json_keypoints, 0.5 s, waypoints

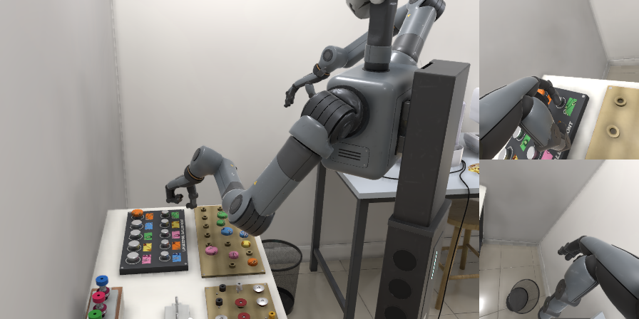R 444 -413 306, 0 0 -100, 100 0 0, 96, tips 17 -13 122, 29 106 123, 6 107 125, -18 107 121. L 600 116 61, 1 0 -100, -100 -8 -1, 19, tips 17 -21 108, 26 -71 109, 6 -43 75, -13 -40 67. Base. Camera -337 1243 818, 50 -78 -37, -84 -54 2
{"right": {"points": [444.0, -413.4, 426.2, 386.0, -413.2, 306.2, 502.0, -413.1, 306.2], "thumb": [16.8, -12.7, 121.9], "index": [29.1, 106.0, 123.5], "middle": [5.6, 107.0, 124.6], "ring": [-18.0, 106.8, 121.1]}, "left": {"points": [599.4, 115.9, 181.5, 580.8, 114.6, 61.3, 620.1, 117.7, 61.7], "thumb": [17.4, -21.4, 107.8], "index": [26.2, -71.2, 108.8], "middle": [5.6, -43.4, 74.9], "ring": [-13.1, -40.2, 66.6]}, "base": [0.0, 0.0, 0.000]}

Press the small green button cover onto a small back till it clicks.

{"right": {"points": [443.8, -413.3, 426.1, 385.9, -413.2, 306.1, 501.9, -413.1, 306.2]}, "left": {"points": [493.9, 57.4, 164.8, 474.4, 55.9, 44.8, 513.9, 59.0, 44.9], "thumb": [17.2, -21.0, 107.3], "index": [26.0, -71.4, 108.8], "middle": [5.6, -43.4, 74.4], "ring": [-13.1, -40.2, 66.2]}}
